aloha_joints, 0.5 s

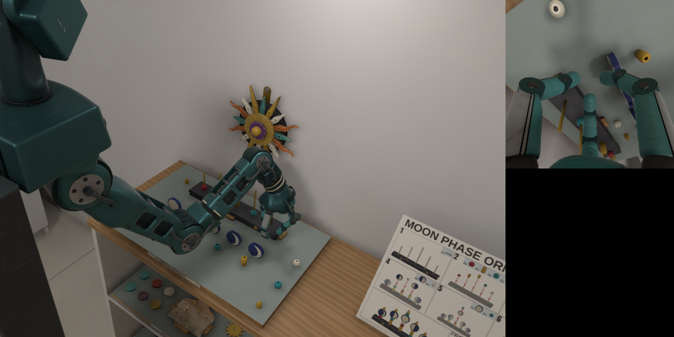R joints 19 33 92 -25 -96 -149, 526 -208 100, -6 2 -100, -49 87 4, 30, tips 0 -23 152, 20 12 152, -20 11 152. Torso joints 663. Base. Camera -302 -552 952, 72 37 -58, 50 -86 8
[0.340, 0.581, 1.605, -0.442, -1.669, -2.601, 0.20, 0.000, -0.023, 0.152, 0.020, 0.012, 0.152, -0.020, 0.011, 0.152, 0.663, 0.000, 0.000, 0.000]

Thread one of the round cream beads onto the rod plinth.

[0.536, 0.601, 1.460, -0.314, -1.432, -2.714, 0.20, 0.000, -0.023, 0.152, 0.020, 0.012, 0.152, -0.020, 0.012, 0.152, 0.663, 0.000, 0.000, 0.000]
